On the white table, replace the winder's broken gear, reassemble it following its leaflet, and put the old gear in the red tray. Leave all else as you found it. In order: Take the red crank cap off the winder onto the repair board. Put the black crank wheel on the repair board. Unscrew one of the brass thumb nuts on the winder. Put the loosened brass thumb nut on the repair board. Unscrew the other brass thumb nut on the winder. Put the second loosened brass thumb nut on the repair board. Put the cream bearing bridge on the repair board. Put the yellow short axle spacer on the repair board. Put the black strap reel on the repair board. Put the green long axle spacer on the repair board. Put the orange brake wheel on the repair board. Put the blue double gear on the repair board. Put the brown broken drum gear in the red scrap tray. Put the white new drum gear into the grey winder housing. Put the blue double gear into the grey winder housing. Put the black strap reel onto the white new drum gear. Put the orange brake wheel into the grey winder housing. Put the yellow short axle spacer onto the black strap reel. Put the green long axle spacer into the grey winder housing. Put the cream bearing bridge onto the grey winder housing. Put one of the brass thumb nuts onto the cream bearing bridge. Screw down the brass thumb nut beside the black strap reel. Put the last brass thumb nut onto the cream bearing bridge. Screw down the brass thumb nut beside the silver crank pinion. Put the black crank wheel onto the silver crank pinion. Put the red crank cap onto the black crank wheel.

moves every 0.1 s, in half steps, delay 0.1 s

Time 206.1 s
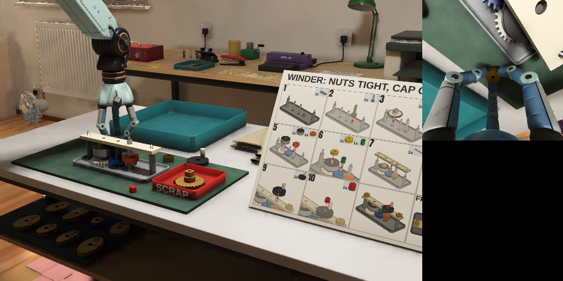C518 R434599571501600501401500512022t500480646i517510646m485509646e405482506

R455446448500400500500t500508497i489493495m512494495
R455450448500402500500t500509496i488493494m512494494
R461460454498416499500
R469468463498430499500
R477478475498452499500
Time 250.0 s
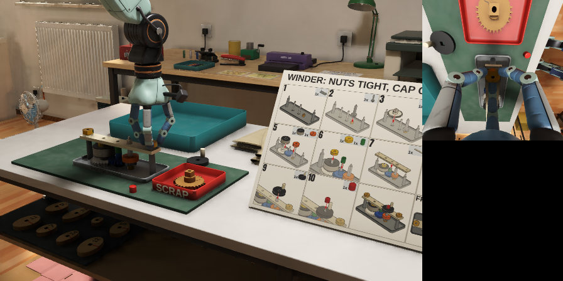C518 R463591527500600501412501452023t500481647i517510646m482510647e418467484

Ri493495497
R501498498
hold
R500498500500504500500t500508497i492495496m509495496
R500498500500524500500t500509496i491494495m511494495
R501498498499550502500i490494495
R501500498499582502500t500508497i491495496m509494496
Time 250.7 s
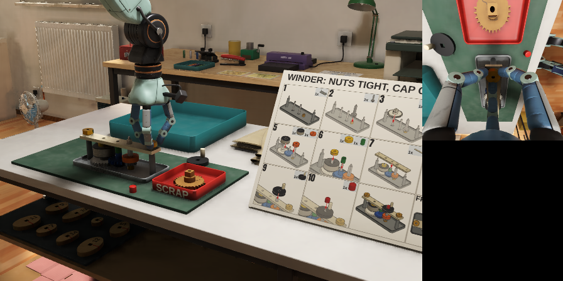C518 R463591527500600501409501459022t500482646i517510646m483510646e418467484

R500500500500606500500
R500498500500616500500i490495495m510494495
R500498500499618502500t500509496i489494495m511493495
R500500500499620502500t500510495i488494494m511493494
R500500500499620502500
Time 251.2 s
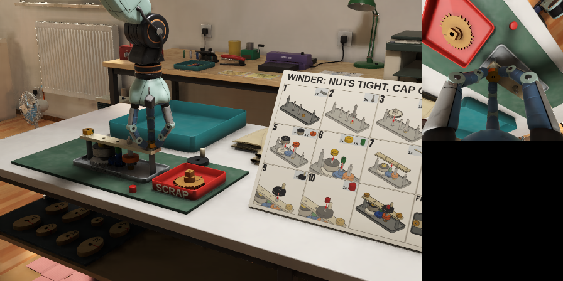C518 R463591527500600501419499559022t500482647i517510646m484510646e419467484

R500498500499618502500
R500498500499618502500
R499498502497618501500
R499498502497616501500
R499500502500620500500
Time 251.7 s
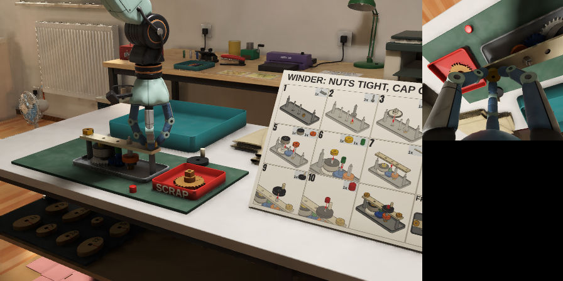C518 R463591527500600500517500599022t500482646i517509646m484509646e419468484

R499500502500620500500
R501498503500620500500
R501498503500620500500
R502498501500620500500
R502498501499618502500
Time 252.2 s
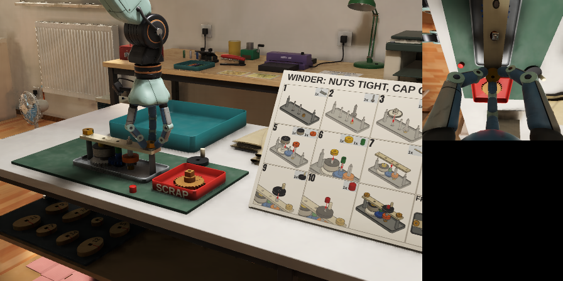C518 R463591527500600501596500528022t500482646i517509646m484509646e418468484

R502498501499618502500
R502498501500620500500
R502498501500620500500
R502498501500618500500
R502498501500618500500
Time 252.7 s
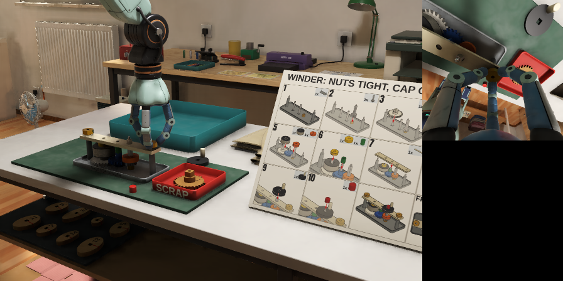C518 R463591527500600501576501435022t500482646i517509646m484509646e419468484

R502498501500618500500
R503498499499618502500
R503498499497616501500
R503498499498594499500
R503498499500566500500t500508497i491496496m508495496
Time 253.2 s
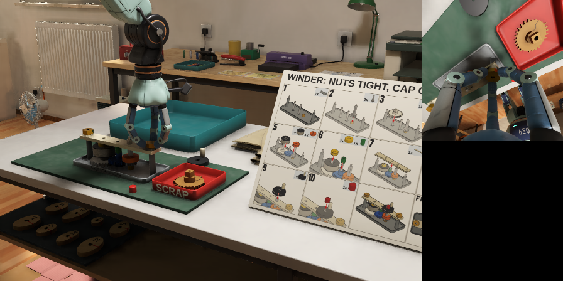C518 R463591527499600501477501403022t500482646i517509646m483509646e419468484

R501498498500536500500t500503499i497498499m503498499
Rt500499500i501500500m499500500
Rt500497500i503501500m498502500
R501500498500500500500t500495500i504502500m496502500
hold
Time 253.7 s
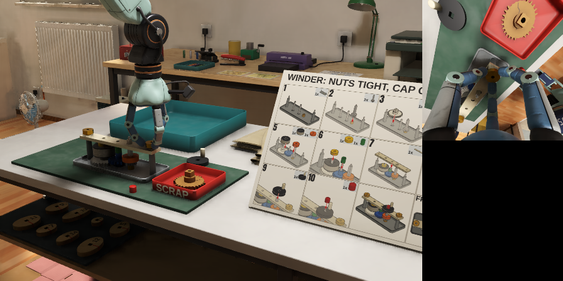C518 R463591527500600501448501415026t500479647i518510646m481510646e419467484

R500500500i502501500
Rt500498500i501501500m499501500
R499500502500496500500i501501500
R500500500500476500500m500501500
R500500500500450500500
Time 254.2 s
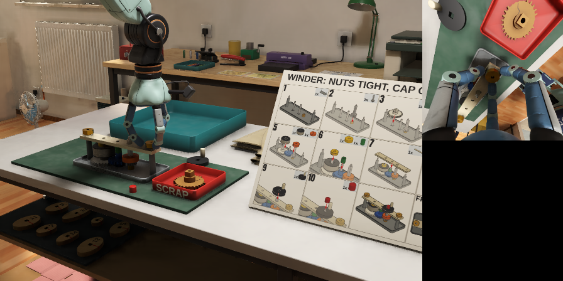C518 R463591527500600501448501414033t500475647i521512646m478512647e419467484

R500500500500418500500
R500500500500394500500
R500500500501386498500
R500500500503382499500
R500500500502382501500
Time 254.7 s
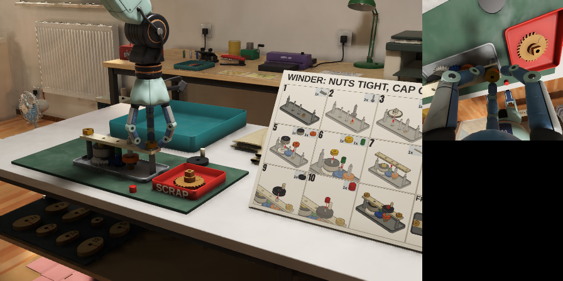C518 R463591527500600501525501403034t500475647i522513646m478512647e419468484

R500500500500382500500
R500500500501382498500
R500500500501384498500
R500500500500382500500
R500500500500382500500
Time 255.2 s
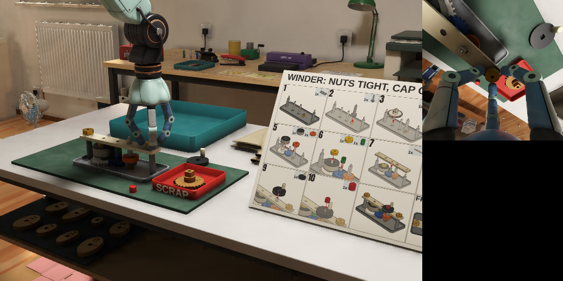C518 R463591527500600501598500478034t500475647i522513646m478512647e418467484

R500500500502382501500
R500500500503382499500
R500500500501380498500
R500500500501380498500
R500500500500382500500
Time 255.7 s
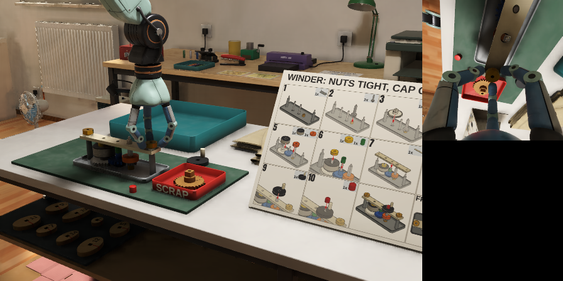C518 R463591527500600501554499584034t500475647i522513646m478512647e418467484

R500500500500382500500
R500500500501384498500
R500500500501384498500
R500500500500382500500
R500500500500380500500
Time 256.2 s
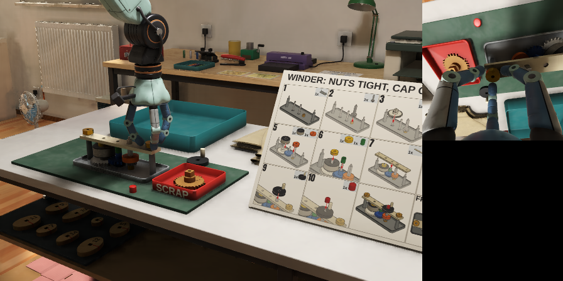C518 R463591527500600501459499591034t500475647i522513646m478512647e418467484

R500500500501384498500
R500500500501384498500
R500500500501380498500
R500500500500386500500
R500500500500406500500
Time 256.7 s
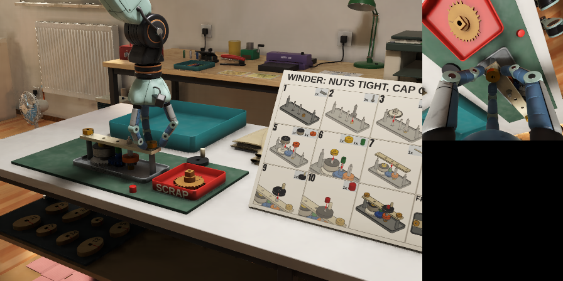C518 R463591527500600501400500493034t500475647i522513646m478512647e419468484

R500500500502432501500t500505500i496498500m504498500
R500500500502464501500
R500500500500490500500t500506500m504498500
Rt500505500i496498500m504497500
R500500500t500505500i496498500m504497500
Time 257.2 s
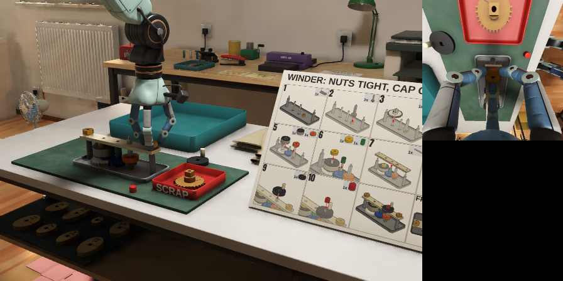C518 R463591527499600501412500453026t500480647i519511646m482511647e419468484

R500500500500500500500t500502499i498499499m502499499
Rt500505497i494496497m507496496
Rt500509495i490493494m511494494
Rt500510495i488493494m512493494
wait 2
R500498500500524500500
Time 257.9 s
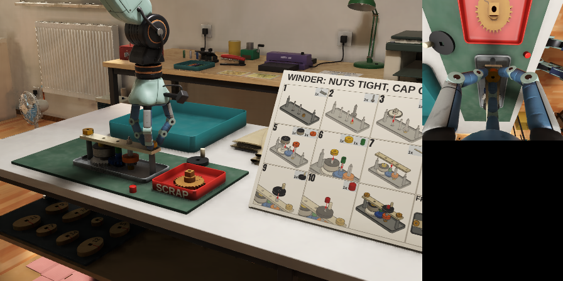C518 R463591527500600501412500453022t500482646i517510646m483510646e419468484

R500498500500552500500
R500500500500582500500
R500500500500606500500
R500498500499616502500
R500498500499618502500
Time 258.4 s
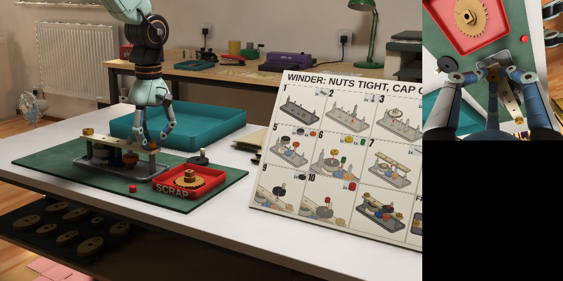C518 R463591527500600501402500518022t500482646i517510646m484510646e419468484

R500500500497620501500
R500498500497618501500m510491494
R500498500500620500500
R500500500500620500500
R500500500499620502500
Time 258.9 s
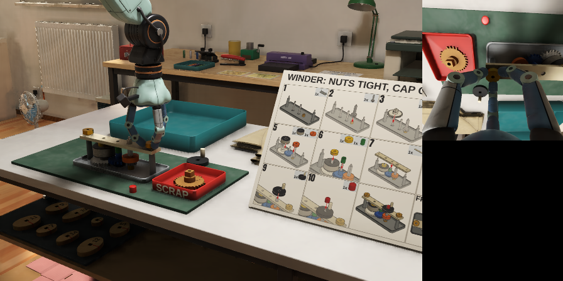C518 R463591527500600501462499592022t500482646i517510646m484510646e419468484

R500498500499620502500
R500498500499620502500
R500500500499620502500
R502500501500620500500
R502498501498620499500
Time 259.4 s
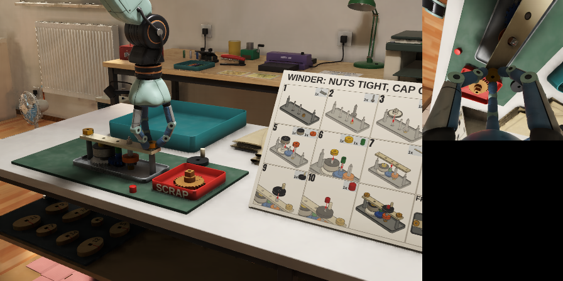C518 R463592527500600501574500567022t500482646i517509646m484510646e419468484

R500498500499618502500m509492495
R500500500499618502500
R500498500500618500500
R500498500500618500500
R502500501499618502500
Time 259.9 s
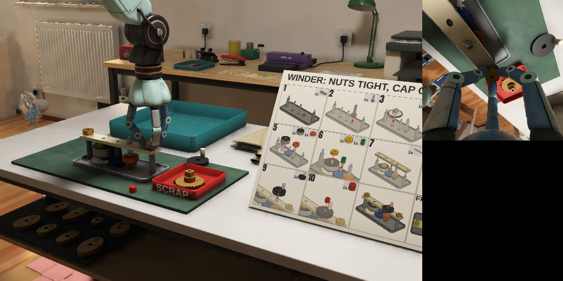C518 R463591527500600501597500474022t500481646i517509646m484509646e419468484

R502500501499618502500
R500498500498618499500
R500498500498620499500
R500500500500618500500
R500500500500614500500
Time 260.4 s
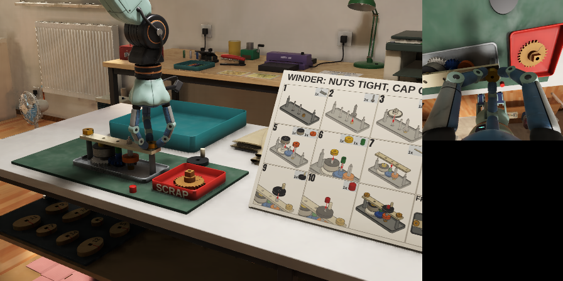C518 R463592527500600501520501402022t500481646i516510646m483509646e419468484

R500498500499596502500
R502498501499568502500t500508497i492495496m508494496
R502500501500536500500t500503499i497498499m503498499
R500498500500512500500t500499500i501500500m499500500
Rt500496500i503501500m498501500
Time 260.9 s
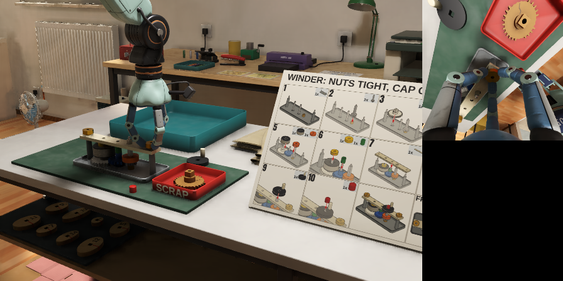C518 R463591527500600501448501415023t500481647i517510646m482510647e419468484

Rt500495500i504502500m496502500
R500500500
Rt500497500i502501500
Ri501501500
R500500500500496500500t500499500m499501500
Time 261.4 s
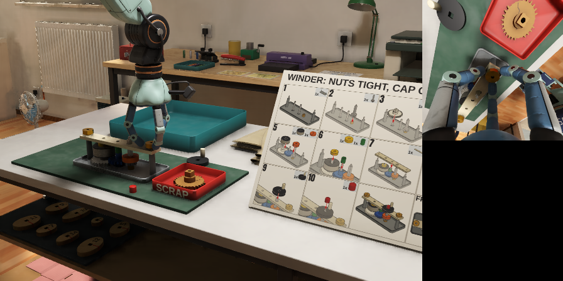C518 R463591527500600501447501415032t500476647i521512646m479512647e419468484

R500500500500476500500i501501500
R500500500501450498500
R500500500501420498500
R500500500500394500500
R500500500500384500500
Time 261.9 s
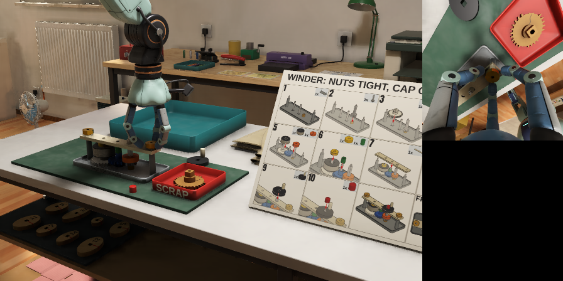C518 R463591527500600501481501402034t500475647i522513646m478513647e419468484

R500500500503384499500
R500500500503382499500
R500500500501382498500
R500500500500382500500
R500500500500382500500
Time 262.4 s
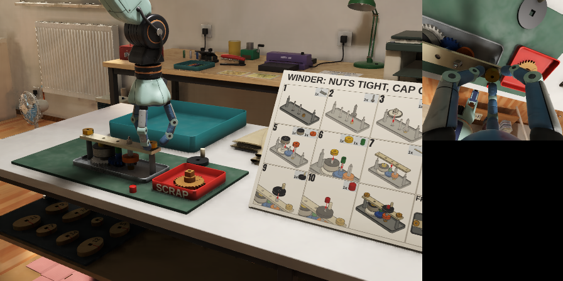C518 R463591527500600501579501439035t500475647i522513646m478513647e419468484

R500500500501380498500
R500500500501380498500
R500500500500382500500
R500500500500384500500
R500500500500384500500
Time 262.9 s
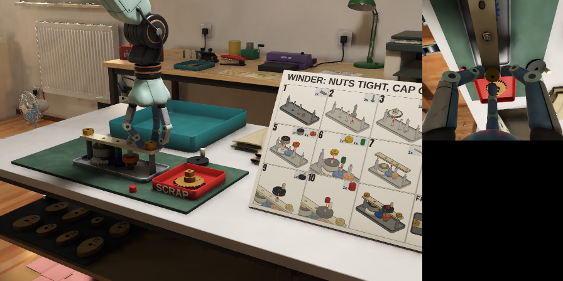C518 R463591527500600501585500553035t500475647i522513646m478513647e419468484

R500500500500382500500
R500500500502380501500
R500500500503384499500
R500500500501382498500
R500500500501380498500
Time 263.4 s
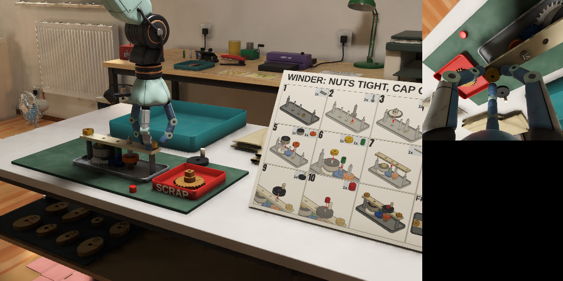C518 R463591527500600501502499600035t500475647i522513646m478513647e419468484

R500500500501380498500
R500500500501380498500
R500500500500382500500
R500500500500382500500
R500500500501380498500
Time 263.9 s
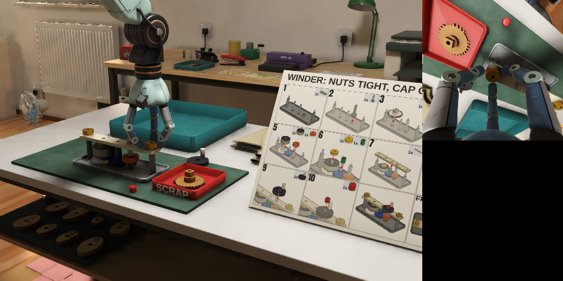C518 R463591527500600501411499546035t500475647i522513646m478513647e419468484

R500500500501386498500
R500500500500408500500
R500500500500434500500
R500500500500464500500
hold
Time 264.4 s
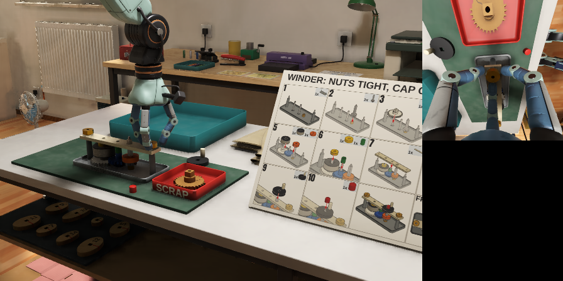C518 R463591527500600501411500454035t500475647i522513646m478513647e419468484

R500500500500498500500
hold
hold
Rt500505500i496498500m505497500
hold
Rt500505500i496498500
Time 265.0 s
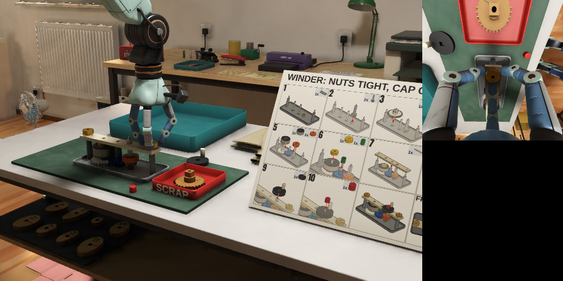C518 R463591527500600501412500452031t500477647i520512646m480512647e419468484

Rt500505500i496497500m505497500
Rt500501500m505497500
Rt500501499i500499500m501499499
Rt500510495i490494494m512493493
Rt500518491i480488488m521488486
R500500500500504500500i480489488m521488487
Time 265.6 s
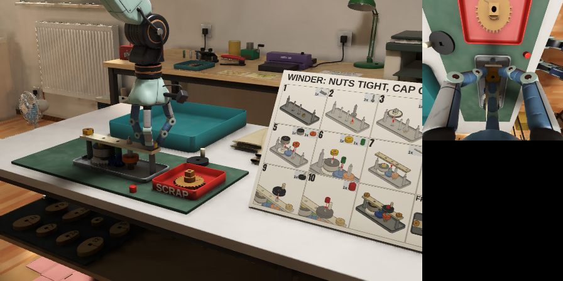C518 R463591527500600500412500452021t500482646i516509646m484509646e419468484

R500500500500524500500t500517492m521488487
R500500500500548500500i480489489m522488487
R500498500500576500500i480490488m521487487
R500498500500598500500m521486487
R500500500500610500500i478491488
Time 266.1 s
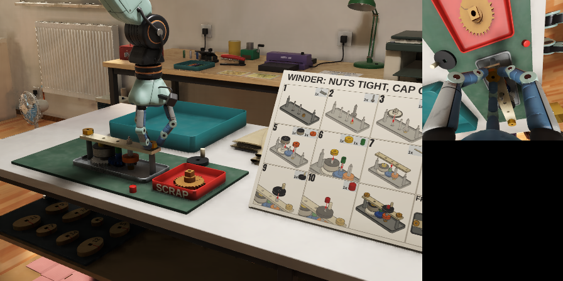C518 R463592527500600501400500505020t500482646i517508646m485510646e419468484

R500498500499612502500t500519490i476489485m523484484
R500498500499610502500t500521489i473488483m525483482
R500500500499612502500t500522488i472487482m527482480
R499498502500612500500
R499498502500610500500i472488482
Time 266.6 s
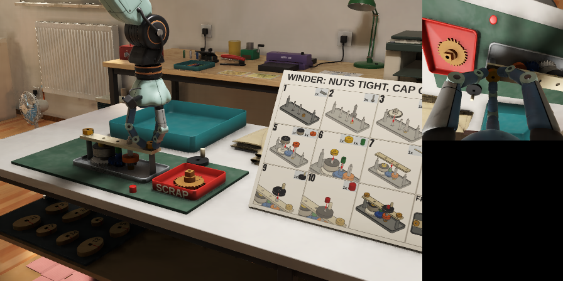C518 R463592527500600501445499584020t500483646i516508645m485510646e419468484

R501498503499610502500
R501498503499610502500
R502498501499612502500
R502498501500612500500
R502498501500610500500
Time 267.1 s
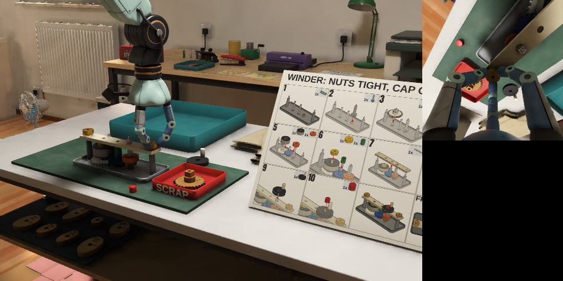C518 R463592527500600501554499584020t500483646i517508645m485510646e419468484

R502498501499610502500i471490482m526481481
R502498501499612502500
R502498501500614500500i469493482m524479481
R502498501500614500500i468495482m522477481
R502498501500608500500i467497482m521475481
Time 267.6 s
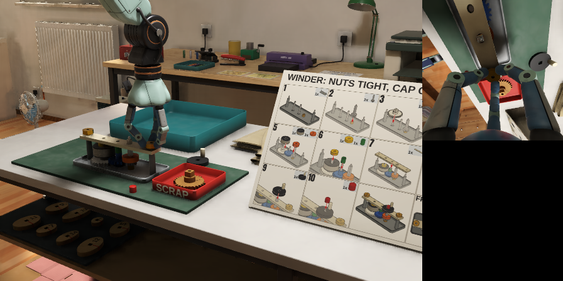C518 R463592527500600501600500497020t500483646i519503645m488514646e419468484

R500500500500460500500i467500482m520472481
Rt501522488i466501482m519470480
R501500498
hold
hold
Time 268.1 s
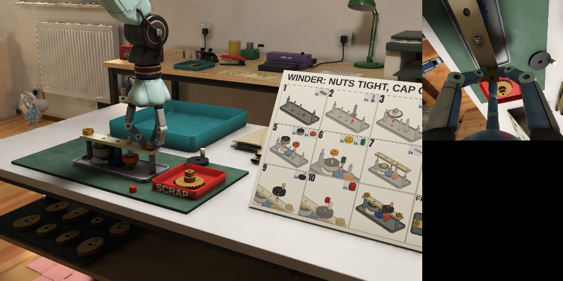C518 R463592528500600501599500514020t500483646i515507645m483510647e419468484

R501500498500500500500
Ri471498483m525475479
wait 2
R500500500500500500500
hold
Ri471499484m525474479
hold
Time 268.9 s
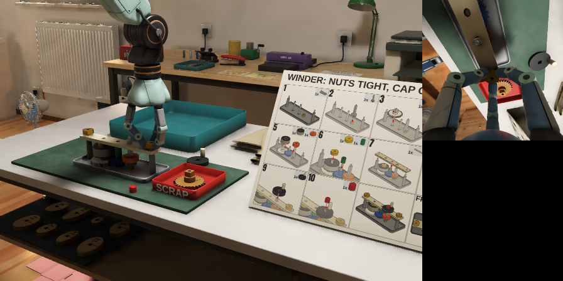C518 R463592528500600500599500515020t500483646i514507645m482510647e418468484

R500500500500500500500
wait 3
Rt500518491i476499488m523477482
R501500496t500508497i490498496m511490495
R502500494502504501500t500499500i501500500m499500500
R502500494502506501500t500497500i502502500m498501500
Rt500496500i503503500m495502500
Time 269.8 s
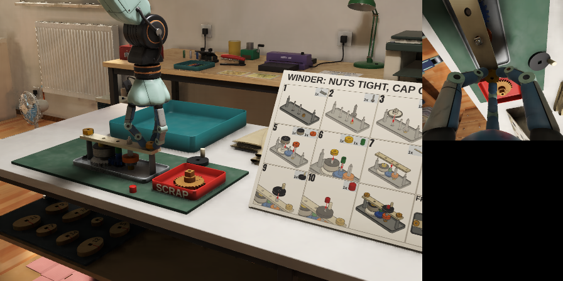C518 R463592528500600501599500515022t500482646i515507646m482511647e418468484

Rt500493500i505506500m494502500
Rt500494500i505506500m496502500
hold
Ri502501501m501500500
R498490499m501500500
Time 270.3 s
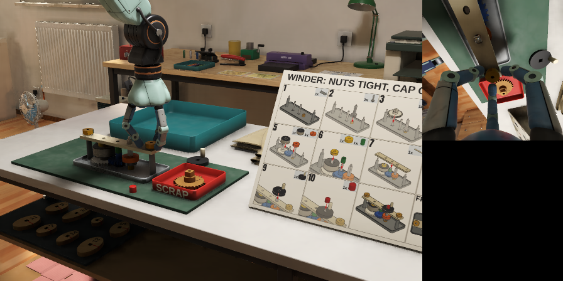C518 R463592527500600501599500513037t500474646i522513646m476513647e419468484

R500478500500498500500
R512476508500490500500
R527482520500478500500t500496501i503502500m497502500
R550496537500462500500t500485501i513507500m487507500
R572506553500446500500t500486500
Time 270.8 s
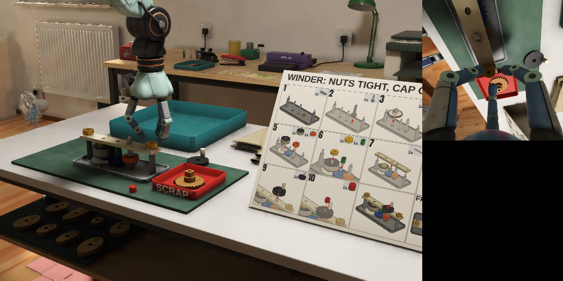C518 R467587530500600501597500525040t500472647i524514647m476514647e420469485

R580518561498438499500
R580528561500434500500
R570540553500438500500
R552550540501448498500
R530546523501462498500
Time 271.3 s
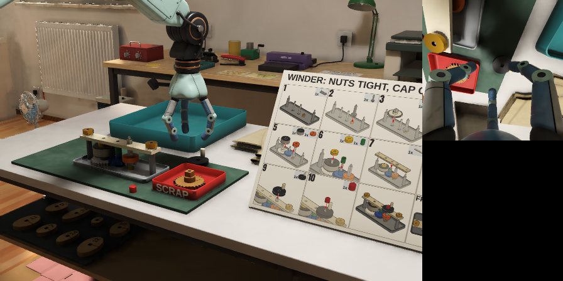C518 R487594545499600499568501573066t500459646i536520647m464520647e432493494

R514534509503476499500
R504518501503488499500
R500506500
hold
hold
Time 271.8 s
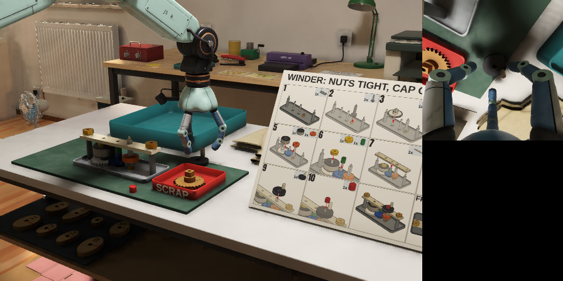C518 R490600547499600500556500583066t500459646i536520647m464520647e434497495

R499510504
R498522506
R498536506499500497500
R499542504
R497534501
